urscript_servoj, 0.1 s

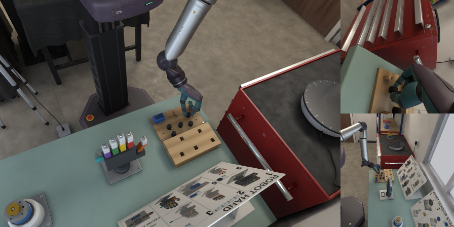R joints -39 81 -23 114 -5 -60 -16, 480 90 27, 42 -32 -85, 60 80 0, 4, tips 15 32 124, 16 58 125, 7 44 72, -10 40 64, -21 39 57. Torso joints 872. Base. Camera 816 -347 839, -39 38 -84, 57 81 11
servoj([-0.6721, 1.4102, -0.4069, 1.9981, -0.0823, -1.0386, -0.2772])
rq_move(243)
set_thumb([0.015, 0.032, 0.124])
set_index([0.016, 0.058, 0.125])
set_middle([0.007, 0.044, 0.072])
set_ring([-0.010, 0.040, 0.064])
set_little([-0.021, 0.039, 0.057])
set_torso([0.872])
set_base([0.000, 0.000, 0.0000])

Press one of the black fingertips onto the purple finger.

servoj([-0.6665, 1.4003, -0.4106, 2.0070, -0.0962, -1.0404, -0.2722])
rq_move(255)
set_thumb([0.017, 0.048, 0.119])
set_index([0.019, 0.043, 0.120])
set_middle([0.007, 0.044, 0.069])
set_ring([-0.010, 0.040, 0.061])
set_little([-0.020, 0.039, 0.056])
